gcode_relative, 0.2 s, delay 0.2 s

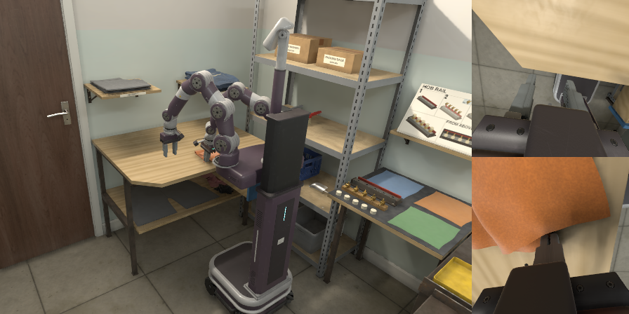R 427 53 818, 17 0 -99, -98 -4 -17, 3. L 371 330 950, 6 0 -100, 0 -100 0, 45. Base. Camera -1127 1117 1744, 69 -58 -43, -62 -78 6

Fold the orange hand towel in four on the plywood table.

T1 G91 G1 X0.4 Y-1.1 Z15.9 A0.3 B2.4 C1.0 S0.0
T2 G91 G1 X-0.3 Y-0.1 Z0.2
